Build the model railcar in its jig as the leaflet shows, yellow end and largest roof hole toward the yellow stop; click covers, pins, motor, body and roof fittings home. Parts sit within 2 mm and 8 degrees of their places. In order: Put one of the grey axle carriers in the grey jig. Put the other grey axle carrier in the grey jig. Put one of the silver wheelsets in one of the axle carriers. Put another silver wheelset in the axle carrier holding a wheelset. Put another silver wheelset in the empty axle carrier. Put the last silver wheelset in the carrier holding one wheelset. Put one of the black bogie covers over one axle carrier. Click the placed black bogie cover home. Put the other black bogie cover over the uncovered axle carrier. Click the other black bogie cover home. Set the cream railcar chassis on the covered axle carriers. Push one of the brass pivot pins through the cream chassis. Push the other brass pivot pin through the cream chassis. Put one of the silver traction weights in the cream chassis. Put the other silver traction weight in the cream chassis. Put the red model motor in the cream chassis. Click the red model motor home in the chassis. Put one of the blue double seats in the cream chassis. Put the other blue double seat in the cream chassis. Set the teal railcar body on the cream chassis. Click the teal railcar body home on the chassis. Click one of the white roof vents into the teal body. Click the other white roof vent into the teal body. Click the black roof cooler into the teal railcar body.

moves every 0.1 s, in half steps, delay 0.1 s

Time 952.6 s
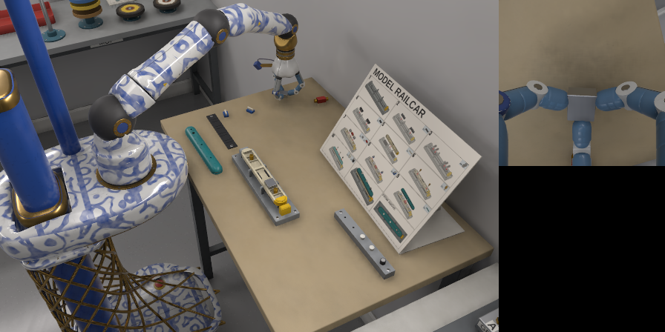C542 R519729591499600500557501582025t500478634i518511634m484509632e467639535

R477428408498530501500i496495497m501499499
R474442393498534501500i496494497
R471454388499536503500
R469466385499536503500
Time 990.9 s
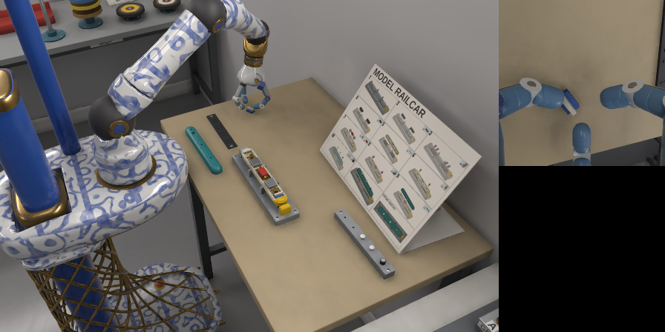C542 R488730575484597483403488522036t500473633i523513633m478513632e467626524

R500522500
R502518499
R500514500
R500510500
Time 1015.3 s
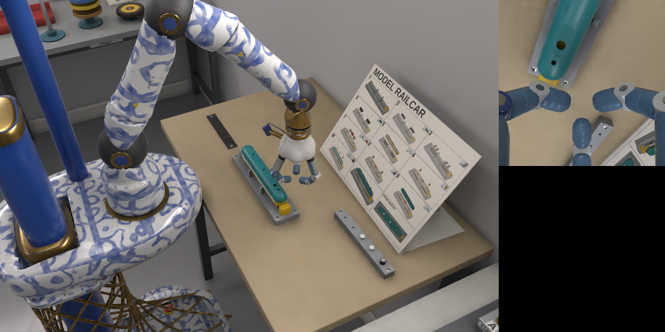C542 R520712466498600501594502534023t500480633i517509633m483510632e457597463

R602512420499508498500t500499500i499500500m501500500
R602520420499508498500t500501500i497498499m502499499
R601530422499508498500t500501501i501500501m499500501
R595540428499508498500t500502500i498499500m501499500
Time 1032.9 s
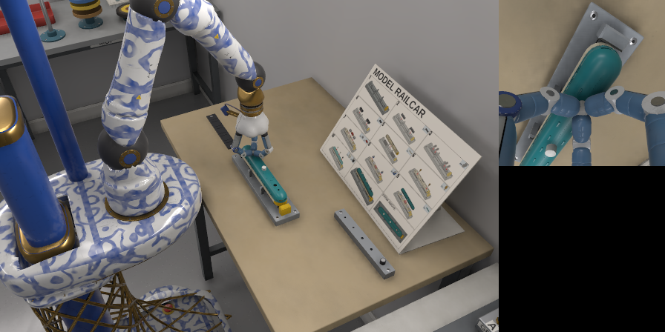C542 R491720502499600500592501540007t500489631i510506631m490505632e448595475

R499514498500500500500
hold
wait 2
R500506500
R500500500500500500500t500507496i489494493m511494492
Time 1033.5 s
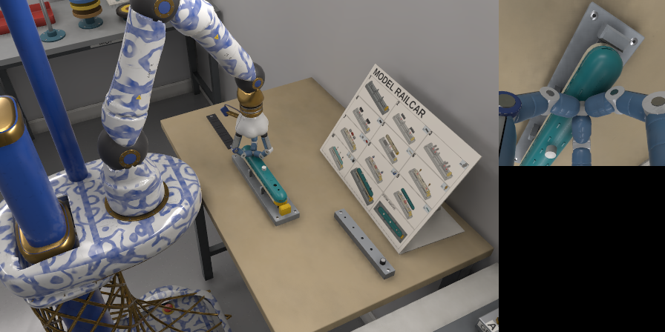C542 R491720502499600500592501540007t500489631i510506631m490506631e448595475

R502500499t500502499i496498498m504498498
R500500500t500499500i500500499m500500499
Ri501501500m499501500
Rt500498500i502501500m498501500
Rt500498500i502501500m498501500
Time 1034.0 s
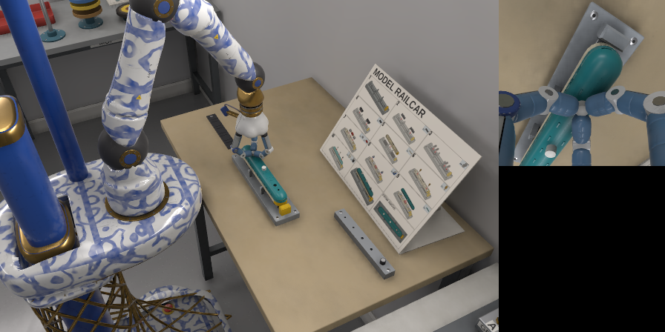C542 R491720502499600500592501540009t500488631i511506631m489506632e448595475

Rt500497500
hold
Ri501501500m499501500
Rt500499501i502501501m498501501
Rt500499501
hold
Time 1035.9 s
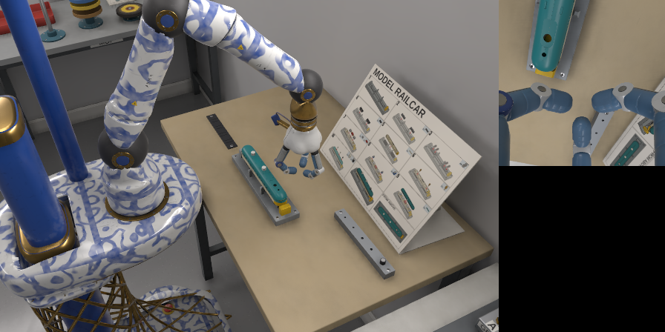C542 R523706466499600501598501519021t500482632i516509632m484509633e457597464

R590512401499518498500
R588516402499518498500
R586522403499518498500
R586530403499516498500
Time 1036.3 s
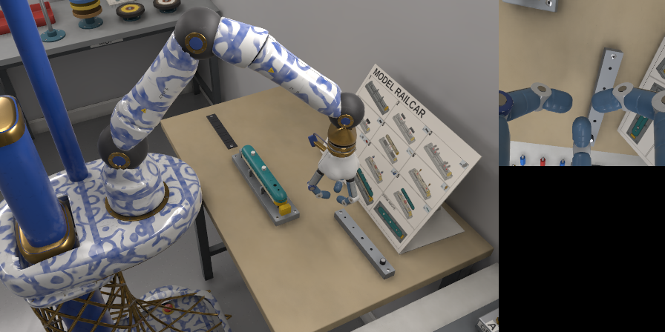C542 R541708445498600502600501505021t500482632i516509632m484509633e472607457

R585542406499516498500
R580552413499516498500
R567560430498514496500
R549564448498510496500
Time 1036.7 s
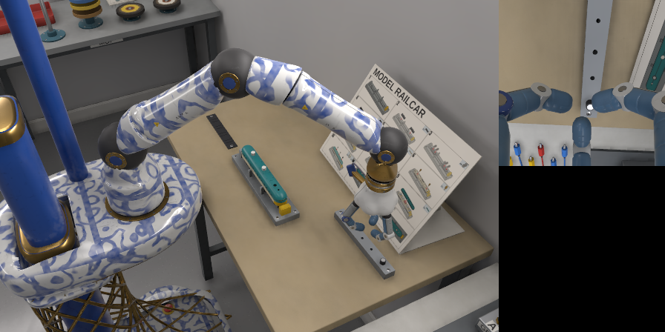C542 R558716425498600502600502494021t500482632i516509632m484509633e487624447

R528554471
R513538491
R504520500
hold
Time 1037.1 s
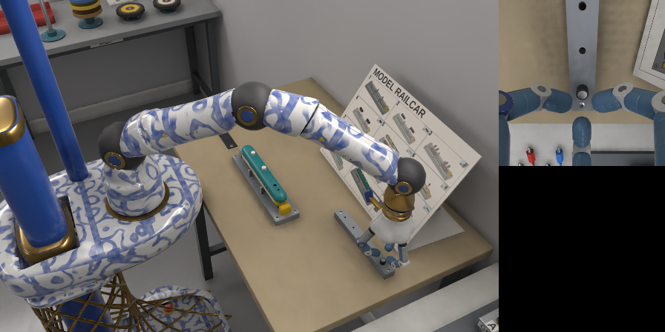C542 R565727417499600502599501489021t500482632i516509632m484509633e494637442

hold
hold
R498508501
R498518501
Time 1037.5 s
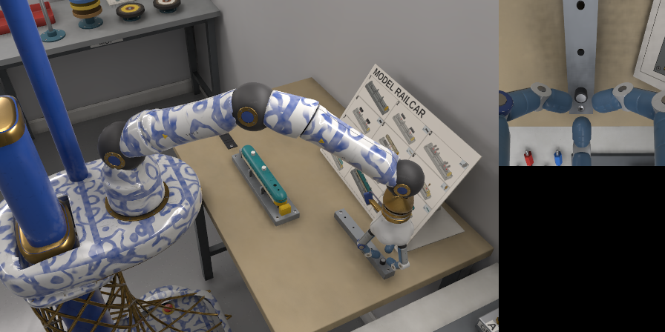C542 R565728417499600501599501489021t500482632i516509632m484509633e494637443

R498520501
R500516500
R500512500
R500510500
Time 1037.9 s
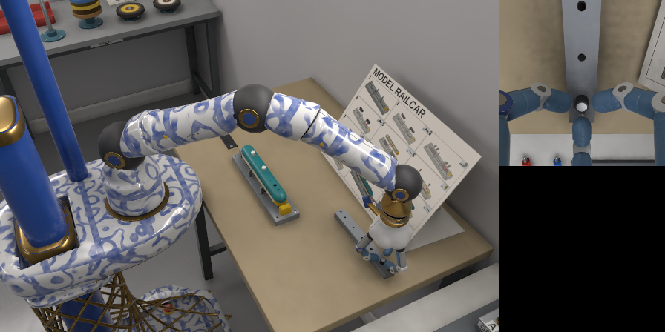C542 R565731417499600501599501489021t500482632i516509632m484509633e495638442

hold
hold
Rt500503500i498499500m503499500
Rt500505500i496498500m505497500
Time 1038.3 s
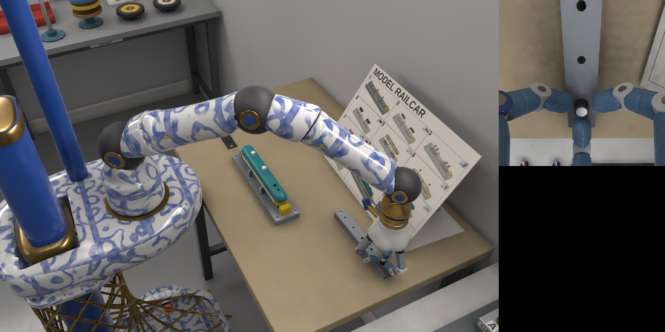C542 R565733418499600501599501489021t500482632i516509632m484509633e495639442

Rt500505500
Rt500504500i496498500m505497500
Rt500504500i496498500m505497500
Rt500499500i500499500m501499499
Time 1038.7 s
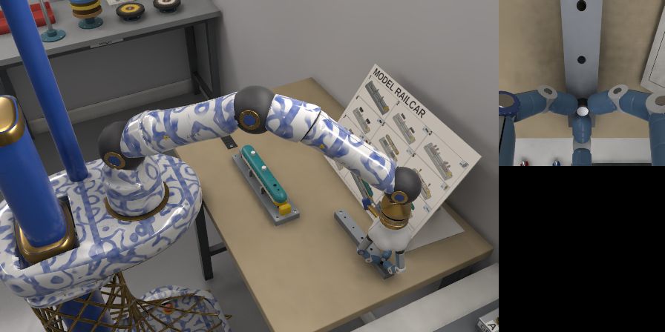C542 R565733417499600501599501489011t500487633i512507633m489506633e495639442

Rt500503497i494497496m506496495
Rt500508493i489493490m512493489
Rt500512491i485492487m516491486
Rt500511493i486492489m515492488
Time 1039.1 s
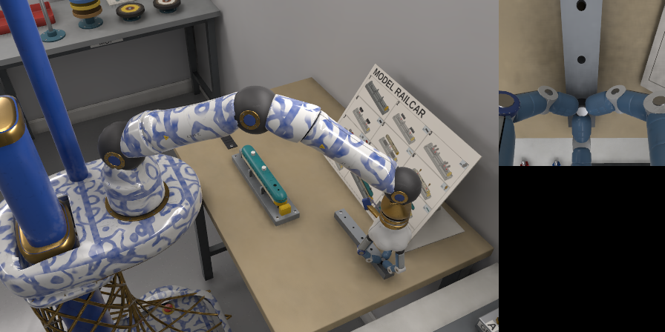C542 R565733417499600501599501489008t500488631i511506631m490505632e495639442

Rt500507496i490495493m511494492
Rm510494492
hold
R500496500
R498480501
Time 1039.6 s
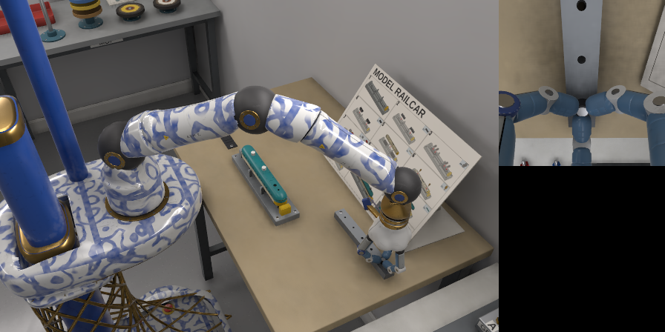C542 R565733417499600501599501489008t500488631i511506632m490506632e495639442

R496460505
R478436519500496500500
R458424536500490500500
R437426555500484500500m511494491
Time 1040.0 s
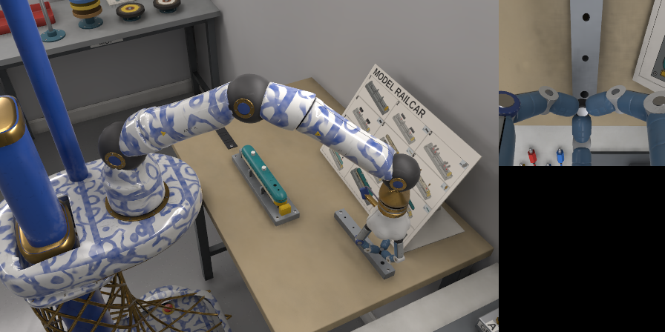C542 R562723420500600501600500491008t500488631i511506632m490506632e492633444

R422440570499480503500t500508494i488493491m513493490
R410454578499478503500t500509494i487492490m514492489
R406466583501478502500t500510493i486492489m515491488
R404476584501476502500
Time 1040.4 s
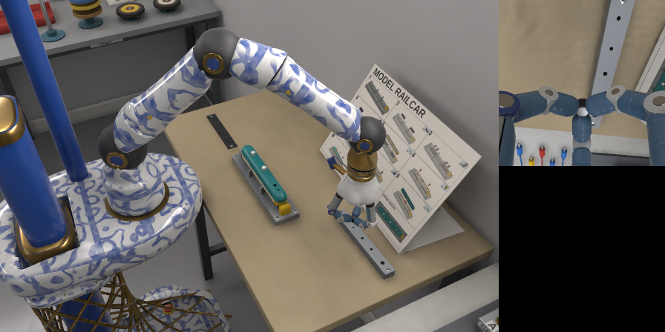C542 R546712435500600500600500505008t500488631i511506632m490506632e478613452

R404484584499476503500
R405492586500476504500
R405498586502476504500
R405506586501476502500
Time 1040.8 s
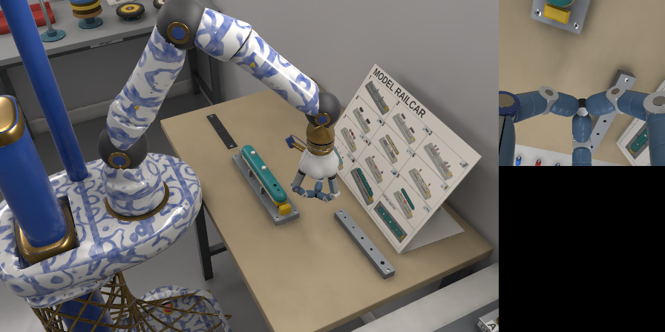C542 R527709452500600500598500522008t500488631i511506632m490506632e462600459

R408514582501476502500
R420522571501480502500
R437528555501484502500
R460528535501490502500
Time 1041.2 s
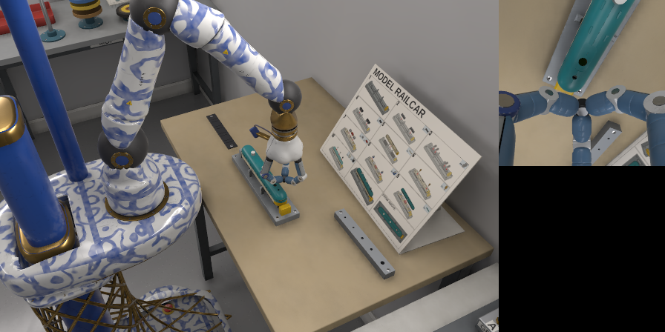C542 R509712468500600500593500537008t500488631i511506632m490506632e450594463

R478524519t500509494i487493490m513492489
R492516507501498502500t500507496i490495493m510494492
hold
hold
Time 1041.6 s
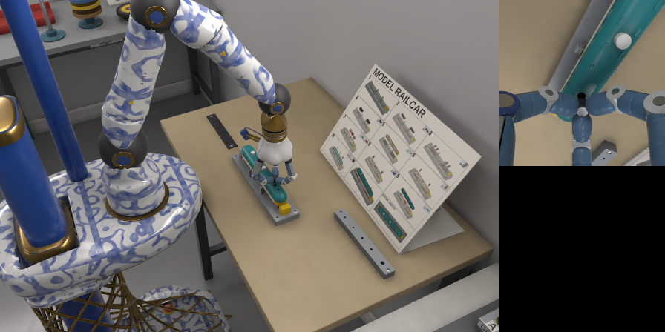C542 R505717472499600500592500540008t500488632i511506632m490505632e450594464

R500498500
hold
R500504500
R502508499
R502508499
R500508500
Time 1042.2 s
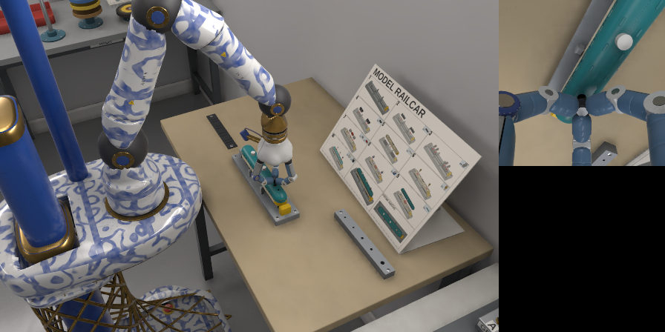C542 R505717472499600500592500540008t500488632i511506632m490505632e451595464

R498508501
R500506500
R500504500
hold
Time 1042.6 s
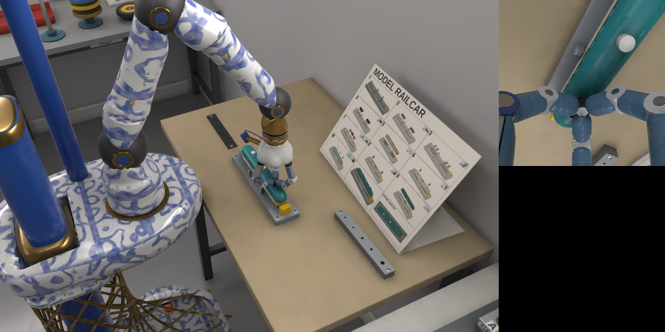C542 R505719472499600500592500540008t500488632i511506632m490505632e452595465

hold
hold
R500502500
R500506500
R500508500
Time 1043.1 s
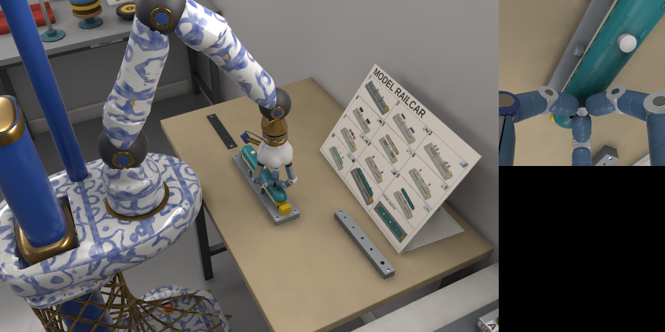C542 R505719472499600500592500540008t500488632i511506632m490505632e452595465

R500510500i491494493
R500510500i490494493m511493492
R500512500t500508495i488493492m512492491
Rt500510494i487492491m513492489
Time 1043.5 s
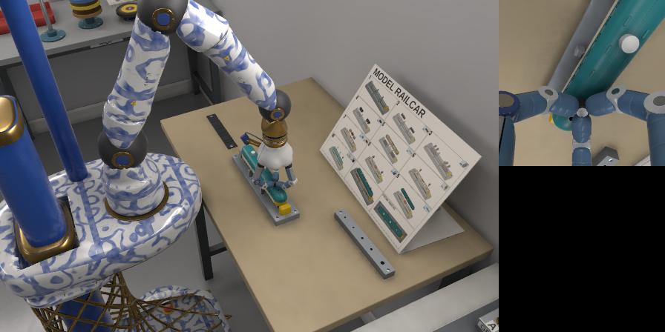C542 R505720472500600500592500540008t500488631i511506631m490505632e453596465

Ri486492490m514491489
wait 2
R500504500
R500498500t500508495i489494493m511493492
Rt500503499i496498498m504498498
Rt500499500i500500499m500500499
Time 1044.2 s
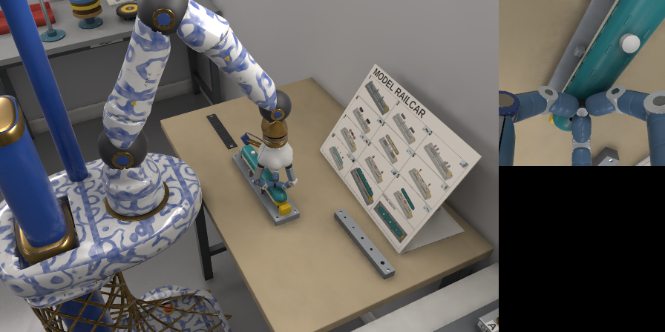C542 R505720471499600500592500540008t500488631i511506631m490505632e453596465

Rt500498500i501501500m499501500
Rt500498500i502501500m498501500
Rt500498500i502501500
Rt500498500m498501500
hold
Rm498502500
Rm498502500
Rt500499501i501501501
hold
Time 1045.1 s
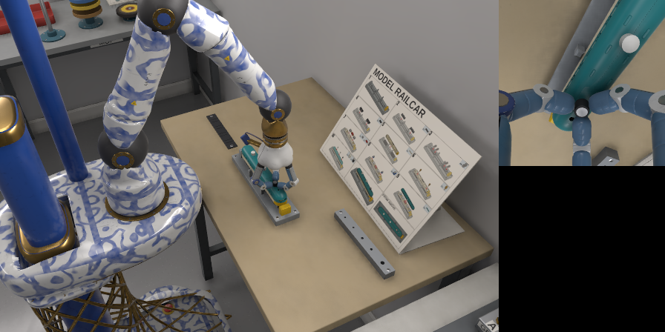C542 R505720471499600500592500540017t500484632i514508632m486508632e453596465

hold
R500482500
R496462502t500497500i502501500m497501500
R483440511t500491500i507504500m493504500
R469426522t500487500i512507500m488507500
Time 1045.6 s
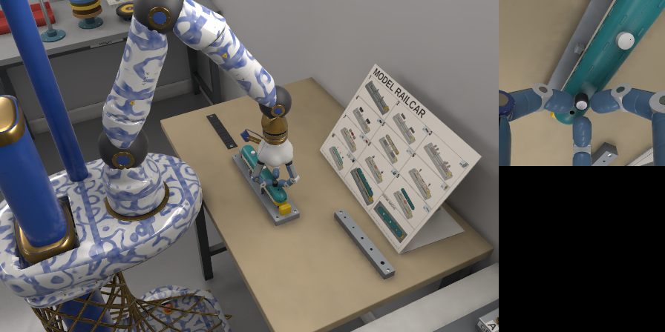C542 R505717472499600500592500540019t500482633i515509632m485509632e450594464

R452420533t500485504i514508505m486508505
R440420540t500490503
R441432539t500495502
R449448532
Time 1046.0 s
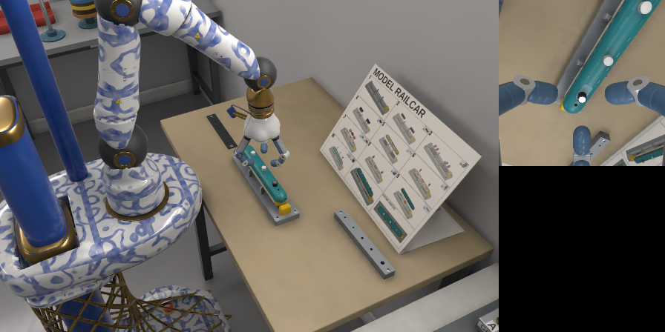C542 R496701478500600500592500540051t500466636i529517636m471517636e432589462

R465466524
R479480516
R490492507
hold
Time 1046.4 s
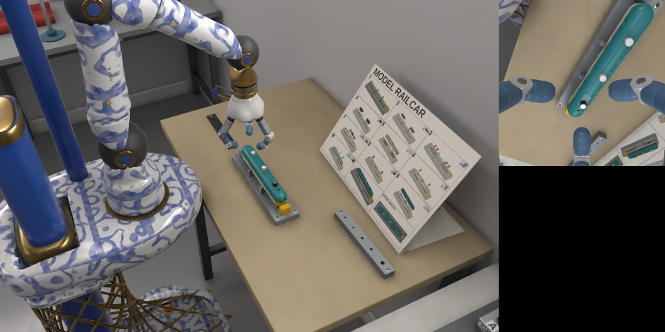C542 R488692483500600500592500540055t500465636i531518637m469518637e422588460

hold
hold
hold
hold
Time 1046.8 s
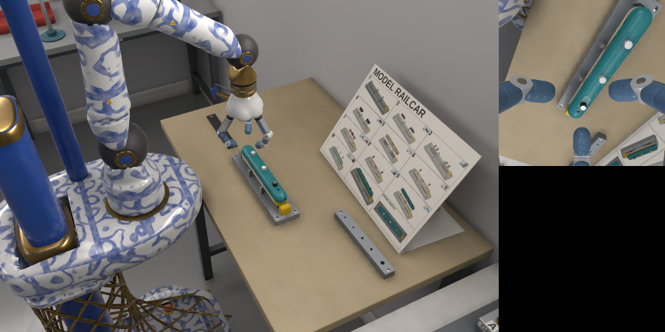C542 R488692483499600500592501540055t500465636i531518637m469518637e422588460

hold
hold
hold
hold
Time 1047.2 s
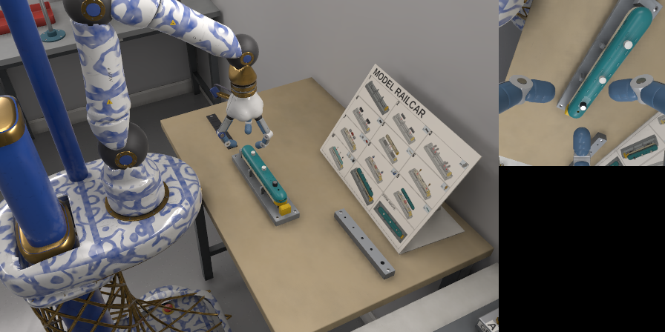C542 R488692483499600500592501540055t500465636i531518637m469518637e422588460

done
